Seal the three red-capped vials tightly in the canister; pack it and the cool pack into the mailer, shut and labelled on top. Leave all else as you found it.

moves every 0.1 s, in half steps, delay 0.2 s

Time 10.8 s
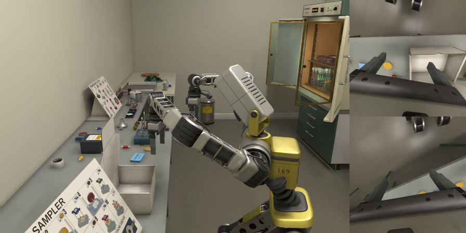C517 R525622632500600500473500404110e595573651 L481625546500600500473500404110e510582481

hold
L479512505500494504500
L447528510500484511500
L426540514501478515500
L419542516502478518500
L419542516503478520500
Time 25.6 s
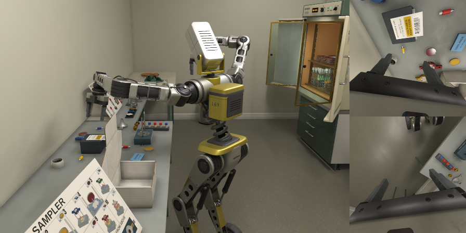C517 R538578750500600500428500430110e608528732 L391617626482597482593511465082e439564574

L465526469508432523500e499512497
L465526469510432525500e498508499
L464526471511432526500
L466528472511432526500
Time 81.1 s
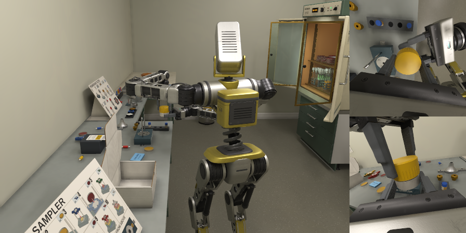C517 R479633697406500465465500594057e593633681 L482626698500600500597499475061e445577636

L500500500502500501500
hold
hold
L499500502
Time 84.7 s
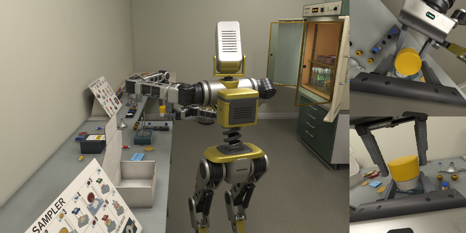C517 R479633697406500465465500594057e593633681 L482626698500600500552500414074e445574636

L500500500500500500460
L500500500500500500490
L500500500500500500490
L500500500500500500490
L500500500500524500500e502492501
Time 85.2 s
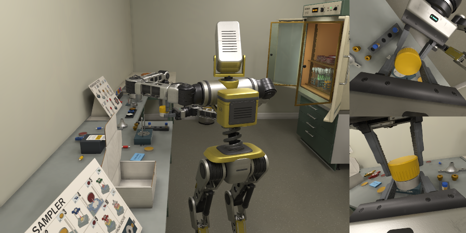C517 R479633697406500465465500594057e593633681 L482626698500600500559500419061e445574636

L500500500500566500500
L500500500500596500500
L500500500500606500500
L500500500500608500500
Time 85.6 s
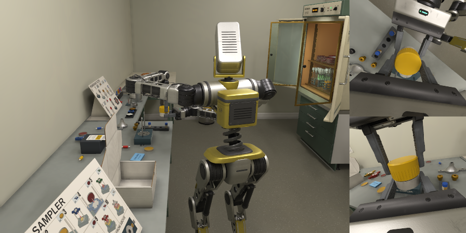C517 R479633697406500465465500594057e593633681 L482626698500600500531500405061e445573636

L500500500500608500500e500498500
L500502500500608500500
L500500500500608500500
L500502500500608500500
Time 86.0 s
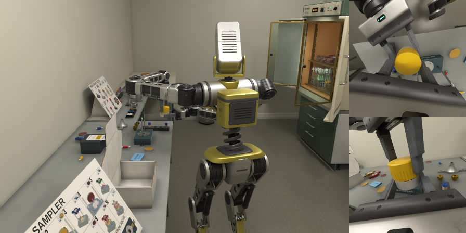C517 R479633697406500465465500594057e593633681 L482626698500600500453500412061e445574636

L500500500500608500500e500500500
L500500500499608502500
L500500500499606502500
L498502499499606502500
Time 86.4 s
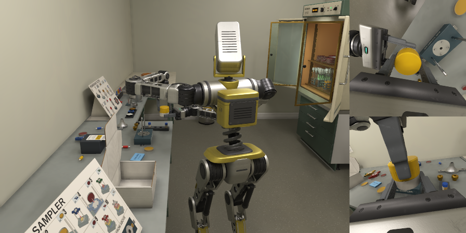C517 R479633697406500465465500594057e593633681 L482626698501600500404501472061e445575636

L498500499500608500500e499498497
L498500499500608500500
L498500499499608502500
L500500500499608502500
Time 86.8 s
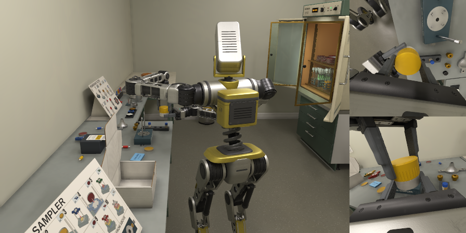C517 R479633697406500465465500594057e593633681 L482627698501600500413501549061e445575636

L498500499499608502500e500498500
L498500499502608501500
L498500499502608501500
L498500499500606500500
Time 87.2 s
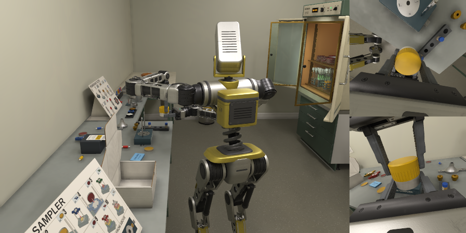C517 R479633697406500465465500594057e593633681 L482627698501600500475500597061e445576637

L499500502499606502500e501500503
L499500502502608501500
L500500500502608501500
L498500499502608501500e499498497
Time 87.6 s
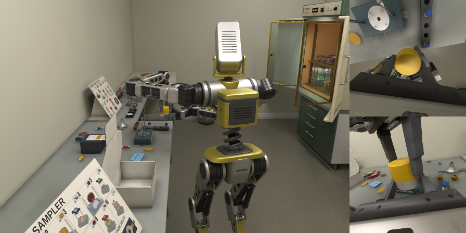C517 R479633697406500465465500594057e593633681 L482627698500600499552500586061e445577637

L497500501500608500500
L499500502500608500500
L499502502502608501500
L500500500502584501500
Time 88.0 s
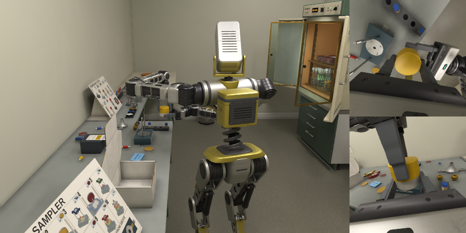C517 R479633697406500465465500594057e593633681 L482627698500600499598500522061e445577636

L500500500500540500500
L499500502500510500500
hold
hold
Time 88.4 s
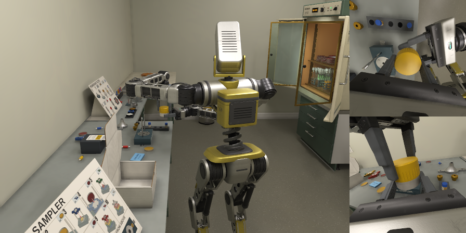C517 R479633697406500465465500594057e593633681 L482627698500600500597500475061e445578637

L500500500502500501512
hold
hold
L500500500
hold
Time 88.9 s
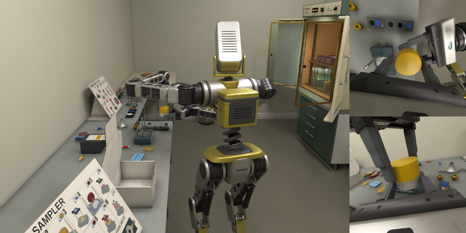C517 R479633697406500465465500594057e593633681 L482627698500600500597500474073e445578636

hold
L500500500500476500500e499492497
L500500500500432500500
L500500500500400500500
L500500500500392500500
L500500500500390500500e499494497
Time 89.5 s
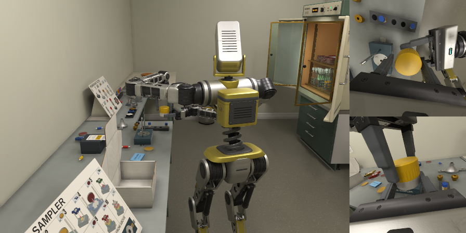C517 R479633697406500465465500594057e593632681 L482627698500600500600500497073e445577636

L500500500500390500500
L500498500500390500500
L500500500500390500500
L500500500500390500500e499496497
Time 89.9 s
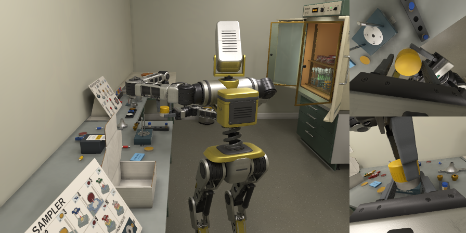C517 R479633697406500465465500594057e593632681 L482627698500600500571500571073e445576636

L500500500500390500500
L500500500500390500500
L500500500500390500500e499496497
L500500500500390500500
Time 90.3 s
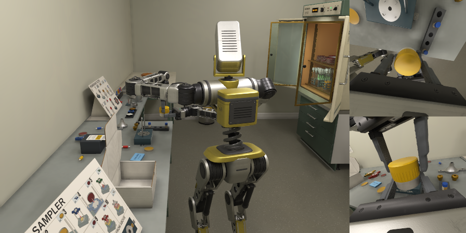C517 R479633697406500465465500594057e593632681 L482627698500600500497500600073e445576636

L502500501500392500500
L500500500500396500500
L500500500500402500500e502492501
L500500500500426500500
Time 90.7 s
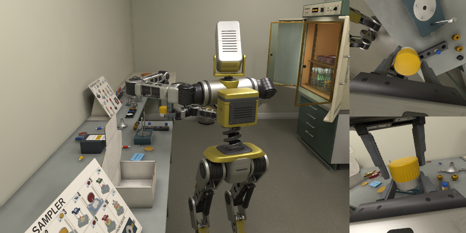C517 R479633697406500465465500594057e593632681 L482627698500600500425500566073e445576636

L500498500500464500500
L500498500500492500460
L500500500500500500460
L498500499500500500460
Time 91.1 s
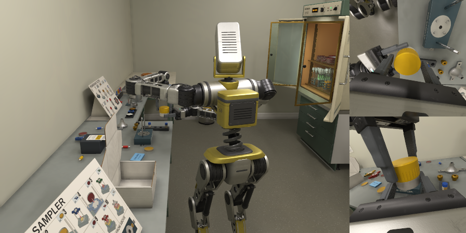C517 R479633697406500465465500594057e594633681 L482627698500600500402500520073e445575636

L500500500500500500490
L500500500500500500490
L500500500500500500490
L500500500500524500500
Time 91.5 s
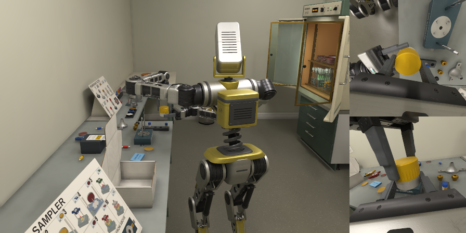C517 R479633697406500465465500594057e593633681 L482627698500600500402500520061e445575636

L500500500500562500500
L500500500500590500500
L500500500500600500500
L498500499500602500500e500498500
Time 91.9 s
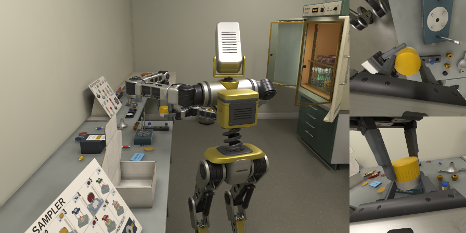C517 R479633697406500465465500594057e594633681 L482627698500600500412500548061e445575636

L498500499500600500500
L498500499500600500500
L500502500499600502500
L500500500499602502500
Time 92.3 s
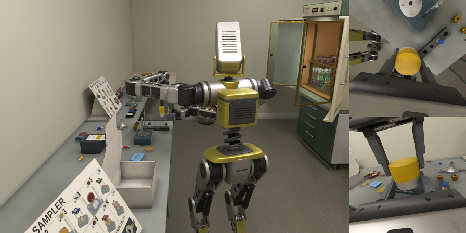C517 R479633697406500465465500594057e593633681 L482627698500600500459500591061e445576636

L500500500499602502500e500496500
L498500499500600500500
L498500499500600500500
L498500499499602502500
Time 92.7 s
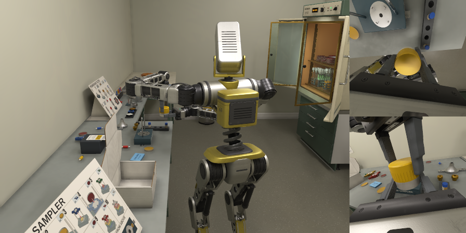C517 R479633697406500465465500594057e593633681 L482627698500600500542500591061e445576636

L500500500499602502500
L500502500499602502500e500496500
L500500500499606502500
L501500498500586500500
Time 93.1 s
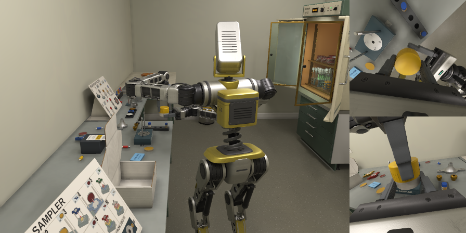C517 R479633697405500467467500595057e594633680 L482627698500600500591500541061e445577636

L502500501500548500490
L502500501500518500490
L502500501500508500490
hold
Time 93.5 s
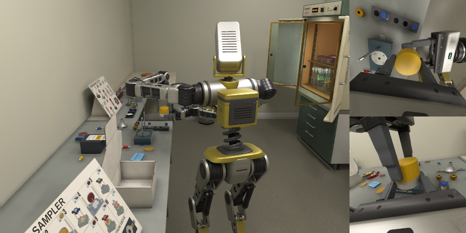C517 R479633697406500467467500594057e594633680 L482627698500600500600500497061e445577636

hold
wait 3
L500500500500528500500
L500500500500550500500
L501500498500542500500
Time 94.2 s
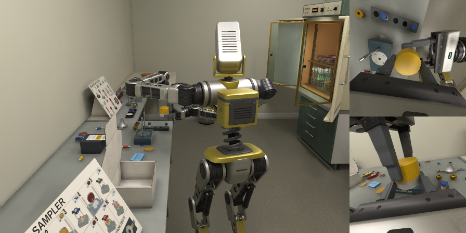C517 R479633697406500467467500594057e594634680 L482627698500600500600500496061e445577637

hold
hold
hold
R501498498500494500523
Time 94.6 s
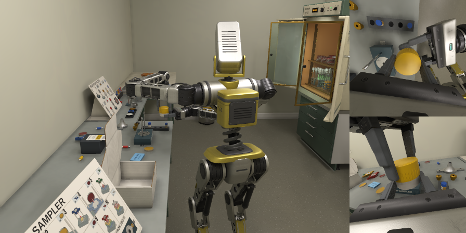C517 R479633697406500467467500594057e594634680 L482627698500600500597500475061e445577636

hold
hold
hold
L500500500500500500500
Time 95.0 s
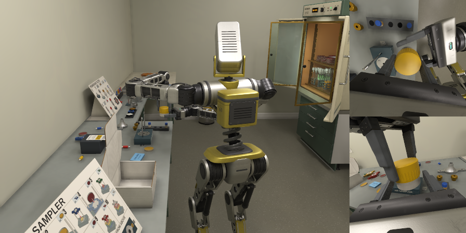C517 R479633697406500466466500594080e594633681 L482627698500600500596500473061e445577636

hold
hold
hold
R534502513 L505480482500478500500
R569500527 L509466467500460500500
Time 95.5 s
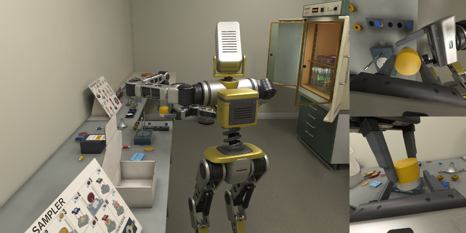C517 R479633697406500465465500594080e593633681 L482627698500600500596500472061e445578636

R589496537499502502500 L508472473500470500500
R583482541502506505500
R556444556504518517500
R527402568508530529500
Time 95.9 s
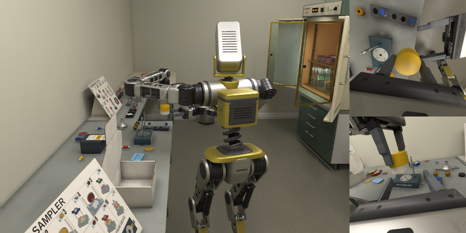C517 R493632703406499466466500594080e604635683 L483623693500600500600500492061e444576634

R510378575509540533500
R508370578505546532500
R517372584501552526500
R526384583497554520500 L500498500
